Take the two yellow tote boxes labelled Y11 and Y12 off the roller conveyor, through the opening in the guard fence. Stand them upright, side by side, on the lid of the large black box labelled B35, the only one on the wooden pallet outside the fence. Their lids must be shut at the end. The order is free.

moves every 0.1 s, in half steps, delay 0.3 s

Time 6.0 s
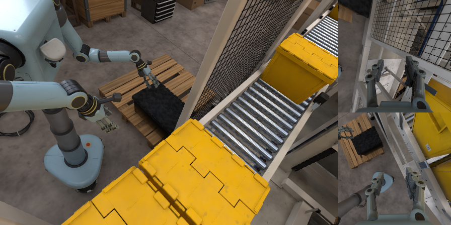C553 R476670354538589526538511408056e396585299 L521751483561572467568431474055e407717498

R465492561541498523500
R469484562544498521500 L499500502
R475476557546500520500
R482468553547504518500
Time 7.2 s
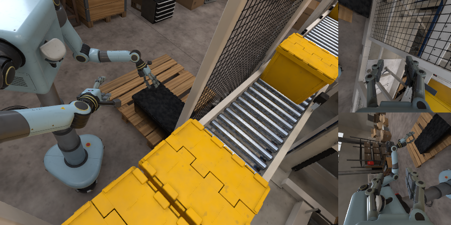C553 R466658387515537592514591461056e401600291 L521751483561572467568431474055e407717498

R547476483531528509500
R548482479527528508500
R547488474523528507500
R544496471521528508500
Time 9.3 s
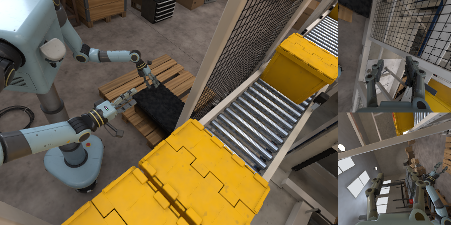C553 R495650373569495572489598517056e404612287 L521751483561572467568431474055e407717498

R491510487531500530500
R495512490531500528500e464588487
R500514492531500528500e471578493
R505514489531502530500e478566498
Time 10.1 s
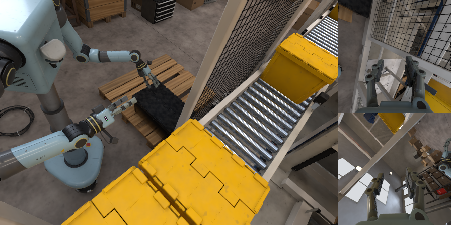C553 R493654368570492571457574551056e391641281 L521751483561572467568431474055e407718499

R517514493534510527500
R521514492538510528500
R521514492540512528500
R524512490540514527500e498586543 Le500500500
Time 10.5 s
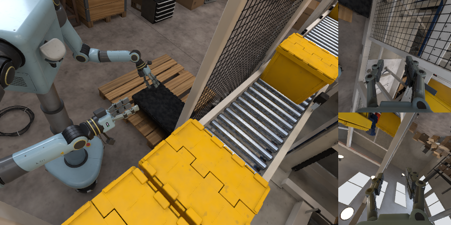C553 R495658366575491565447550569056e386660284 L521751483561572467568431474055e407718498

R524512490541514525500
R531512488546516526500
R530504490549516525500
R528510492549516525500
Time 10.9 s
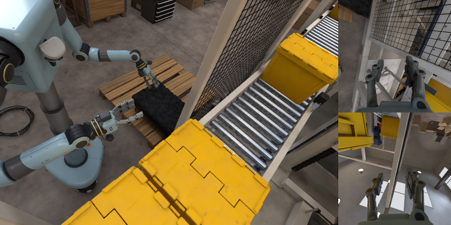C553 R500660364582489556446518582056e385678292 L521751483561572467567431474055e407716498

R526508491549516523500
R526508491552518522500
R526506491554520520500
R526506491557520519500
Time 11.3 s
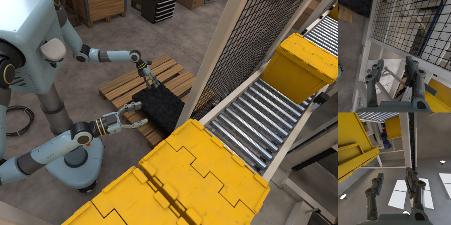C553 R506663362590488542456478587056e387695304 L521751483561572467568431474055e407718498

R526506491559518518500
R523506492560518516500
R521506494562520516500
R518506495564522515500
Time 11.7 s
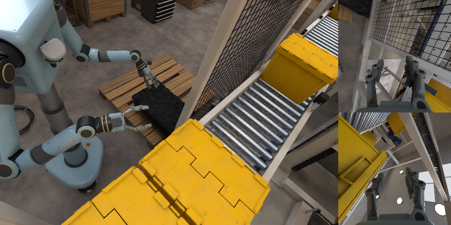C553 R512664360596489525473439575056e391708320 L521751483561572467568431474055e407718498

R516506496565522513500
R513508500567522512500
R510506501564520511500
R506504502540514506500
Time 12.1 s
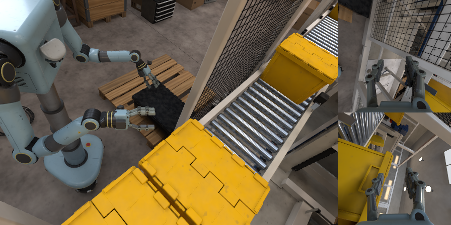C553 R517666358599493507490409541056e397717339 L521751483561572467568431474055e407718498

R500500500
hold
hold
hold
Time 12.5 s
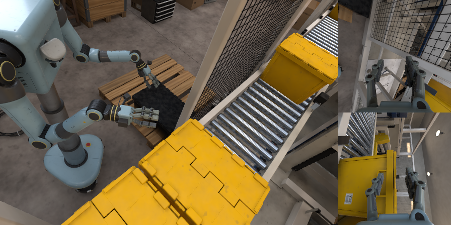C553 R520667358600500492500400501056e402720356 L521751483561572467568431474055e407718498

hold
R507504492
R514508481
R523512471
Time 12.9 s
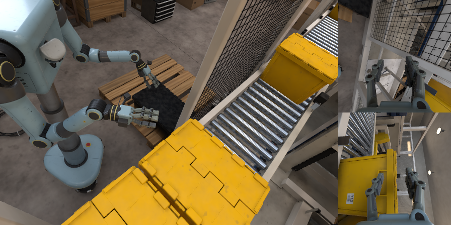C553 R519667358600500492500400500056e402720356 L521751483561572467568431474055e407718498

R527516466
R526514468
R525508472
R521504477
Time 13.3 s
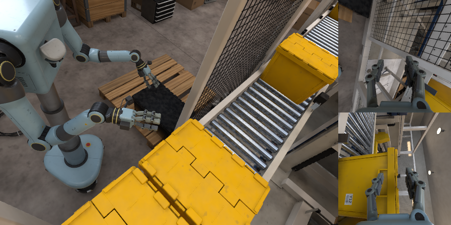C553 R522669355600500492500400500056e403718350 L521751483561572467568431474055e407718498

R519502479
R518498480
R517498484
R512500489
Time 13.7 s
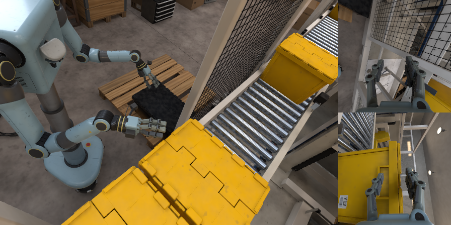C553 R528671349600500492500400500056e405716342 L521751483561572467568431474055e407718498

R506498493
R503498497
hold
hold
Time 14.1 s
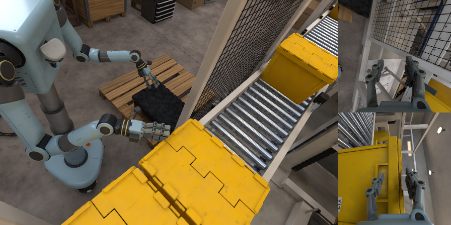C553 R532671345600500492500400500056e408714339 L521751483561572467568431474055e407718498

hold
R498500499
R501500496
R504500495
R506500495
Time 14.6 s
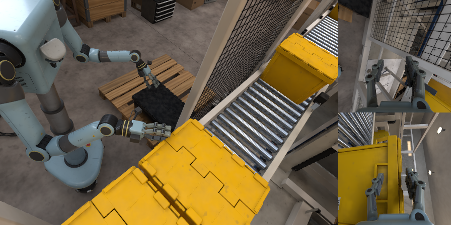C553 R532671345600500492500400500056e408714339 L521751483561572467568431474055e407718498

R503498497
R503498497
R503498497
R503500497
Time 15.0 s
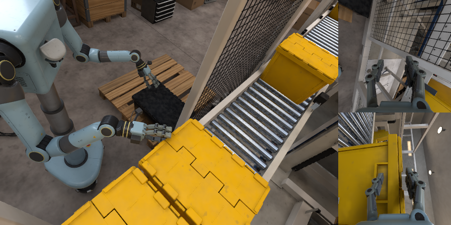C553 R533671344600500492500400500056e408713338 L521751483561572467568431474055e407718498

R504500495
hold
R498500499
hold
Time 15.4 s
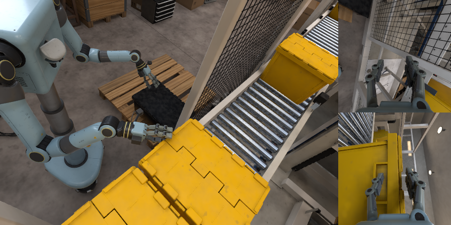C553 R534671343600500492500400500056e409713337 L521751483561572467568431474055e407718498

R500500500
hold
hold
hold
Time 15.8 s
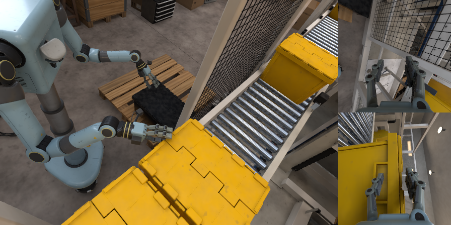C553 R534671343600500492500400500056e409713337 L521751483561572467568431474055e407718498

R500498500502500501460
R501498498502500501460
R501498498500500500460
R501496498498500499460
R501498498500500500462
hold
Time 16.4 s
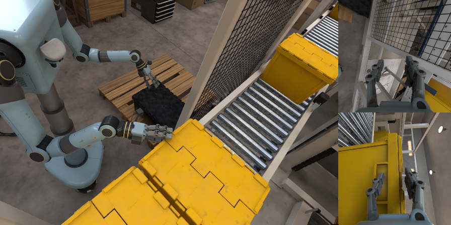C553 R534671343600501492501400499049e409713337 L521751483561572467568431474055e407718498

hold
hold
hold
R506490493502500501500
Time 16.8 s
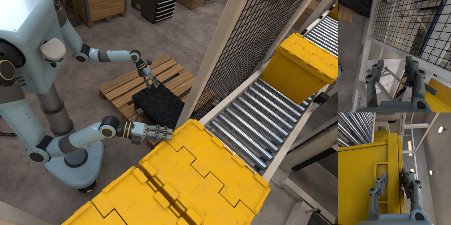C553 R534671343600501492501400500038e409713337 L521751483561572467568431474055e407718498

R510480488503500503500
R518470482507500506500
R520462481508500507500
R523452480510500509500
R525442480513500512500
R522428483514500515500
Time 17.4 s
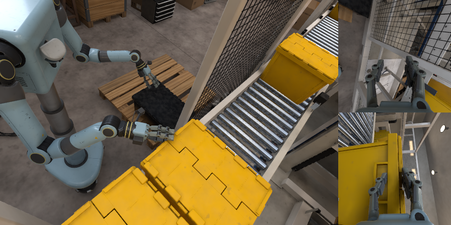C553 R536668341600504492503400497038e413710334 L521751483561572467568431474055e407718498

R515422492516500515500
R509420497519500514500
R506424500517502513500
R503430505517502513500
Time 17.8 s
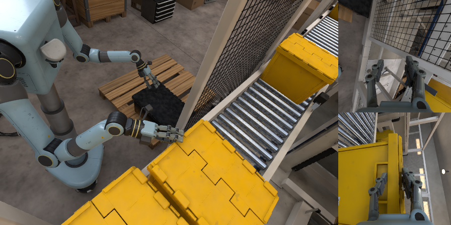C553 R542658336599515493514402489038e425702330 L521751482561572467568431474055e407718498

R497434511517500513500
R490438520517500513500
R484442526517500511500
R481446530517500511500
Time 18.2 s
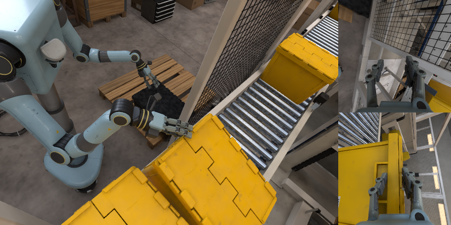C553 R545644335595529495527407476038e439690330 L521751483561572467568431474055e406718498

R479450529519500514500
R479456527519500514500
R483464522517502513500
R496472507516502511500
